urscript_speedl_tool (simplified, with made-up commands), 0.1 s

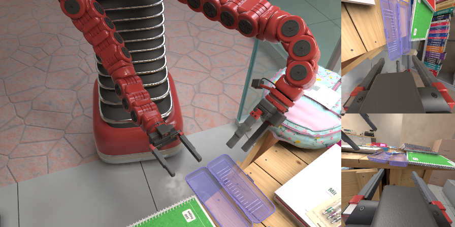R 42 771 505, 54 0 -84, -84 0 -54, 80. L 183 684 509, -59 71 -38, -60 -70 -38, 80. Camera 766, 0 74 67, 100 0 0

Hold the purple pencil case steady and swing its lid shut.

right: speedl(in_tool([-0.009, 0.000, 0.000, 0.00, 0.00, 0.00]), a=5)
right: rq_move(0)
left: speedl(in_tool([0.001, -0.007, 0.003, 0.00, 0.00, 0.00]), a=5)
left: rq_move(0)
